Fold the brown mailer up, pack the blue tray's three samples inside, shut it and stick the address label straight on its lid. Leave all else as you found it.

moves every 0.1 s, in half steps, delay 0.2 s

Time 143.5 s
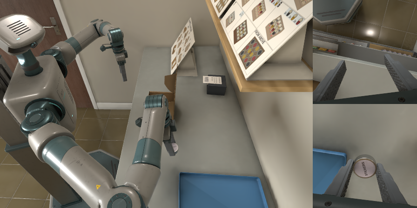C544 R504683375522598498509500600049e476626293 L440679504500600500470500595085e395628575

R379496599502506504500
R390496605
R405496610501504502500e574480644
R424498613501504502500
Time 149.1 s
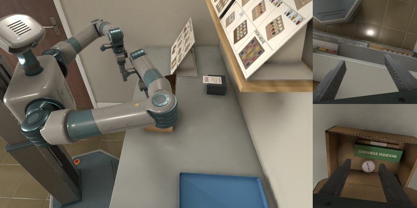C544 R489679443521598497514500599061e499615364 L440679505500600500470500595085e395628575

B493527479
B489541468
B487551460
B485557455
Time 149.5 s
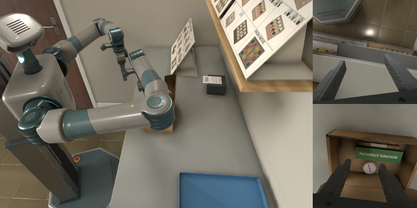C544 R485679444520598496520500598061e490615365 L440679508500600500475500597085e399628581

B485559453
B485558454
B487552458
B489543465
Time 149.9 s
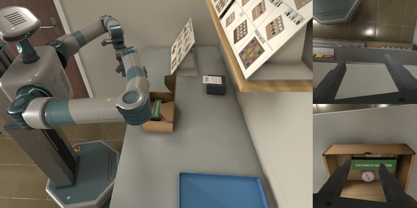C544 R475679449520598493533500594061e470615369 L439679519500600500489500599085e409628596

B492530475
B496516487
hold
hold
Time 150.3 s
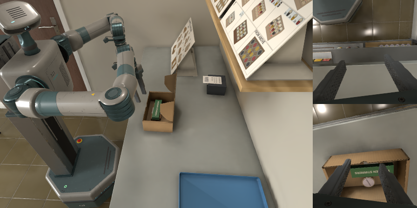C544 R471679452519598491540500592061e459615372 L439679525500600500496500600085e416628603

hold
hold
hold
hold
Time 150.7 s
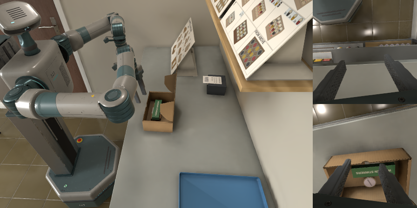C544 R471679451519598492540500592061e460615373 L440679524500600500496500600085e416628603

hold
hold
R509456473504530505500 L532500467489502499500
R519412447507560509500e480450462 L570502437476506496485
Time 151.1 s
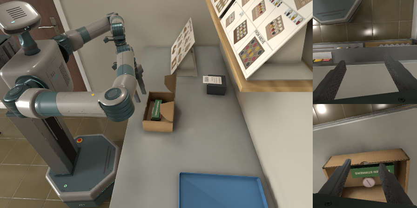C544 R471679452519598492540500592061e460615373 L440679524500600500496500600085e416628604

R531378427512586511500e464410445 L598504412468508495500
R532372421512592511500e459408445 L605504404464508493475
R536372426512592511500e456404454 L607504403464508493500
R543376435512588511500e459412471 L608504404463508491484
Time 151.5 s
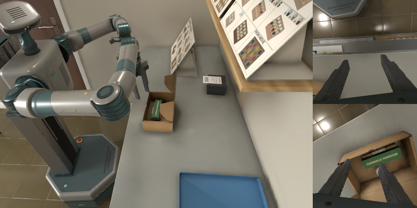C544 R476660440508599491578500562061e455603365 L456680511502598482501518598054e421632599

R565388459510580510500e474428500 L608504404463508491500
R589404483507572509500e494450538 L607504403463508491485
R607418507507564509500e508452575 L606506406464506493500
R619428521506558508500e514456601 L600510411465506492490
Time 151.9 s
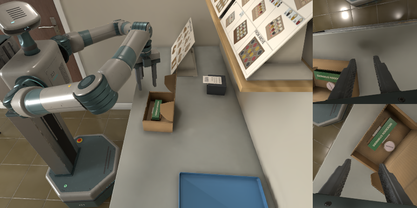C544 R486643434498600495597503525061e450590363 L472681497504593464506536593023e428638593

R617440522505548503500 L580522421471504492500
R612450519504540502500 L559536433477504493500
R601466512503530500500 L540546448483502495487
R587486503502518499500 L522544467
